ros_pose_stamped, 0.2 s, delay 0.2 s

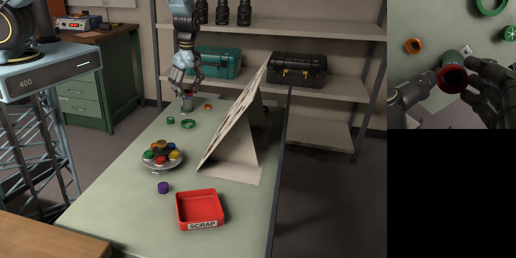R 361 502 95, -1 0 -100, -52 -86 1, 47, tips 0 -34 176, 30 27 177, 0 36 179, -30 26 177. Camera 960 -490 553, -44 76 -49, 87 50 -1
pose: {position: {x: 0.3611, y: 0.5023, z: 0.0945}, orientation: {x: 0.963, y: -0.269, z: -0.003, w: 0.002}}
gripper: {position: 0.0466}
thumb: {thumb_x: 0.0000, thumb_y: -0.0341, thumb_z: 0.1760}
index: {index_x: 0.0303, index_y: 0.0267, index_z: 0.1772}
middle: {middle_x: 0.0000, middle_y: 0.0358, middle_z: 0.1786}
ring: {ring_x: -0.0303, ring_y: 0.0264, ring_z: 0.1773}

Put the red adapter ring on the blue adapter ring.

pose: {position: {x: 0.3610, y: 0.5004, z: 0.0931}, orientation: {x: 0.767, y: -0.641, z: -0.001, w: 0.004}}
gripper: {position: 0.0313}
thumb: {thumb_x: 0.0000, thumb_y: -0.0278, thumb_z: 0.1747}
index: {index_x: 0.0303, index_y: 0.0268, index_z: 0.1772}
middle: {middle_x: 0.0000, middle_y: 0.0250, middle_z: 0.1767}
ring: {ring_x: -0.0303, ring_y: 0.0265, ring_z: 0.1772}
